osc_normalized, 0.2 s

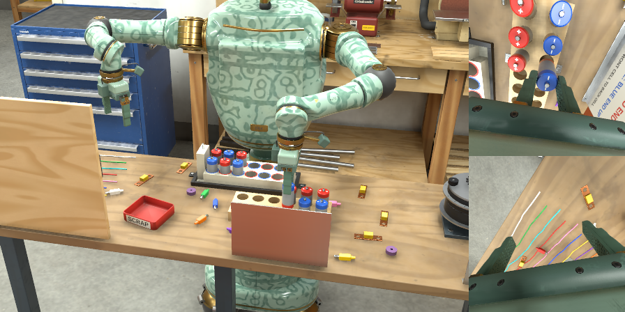R 348 -411 178, 0 0 -100, 62 78 0, 110. L 557 151 120, 1 0 -100, 100 0 1, 31. Base. Camera 1828 294 917, -85 -19 -49, -21 98 -1

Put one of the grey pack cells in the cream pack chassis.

[0.000, 0.000, 0.000, 0.000, 0.000, 0.000, -1.00, -0.087, -0.049, 0.153, 0.000, 0.000, 0.000, 0.99, 0.000, 0.000, 0.000]
